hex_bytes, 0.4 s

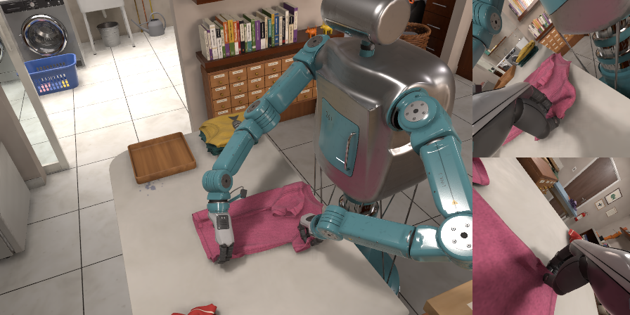R -102 885 680, -18 98 -8, 21 -4 -98, 0, tips 16 44 121, 21 57 124, 4 57 123. L 164 885 714, 0 100 0, 41 0 -91, 1, tips 16 -42 120, 20 -59 124, 4 -57 123. Base. Camera 899, -4 61 79, 100 7 0

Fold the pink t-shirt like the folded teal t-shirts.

8067CD800800800800FFF7FE8107F87FF7E77FB7FB7E68058037DA804800800800FFF8097DF7F97FC8227FD7FE812801800800800
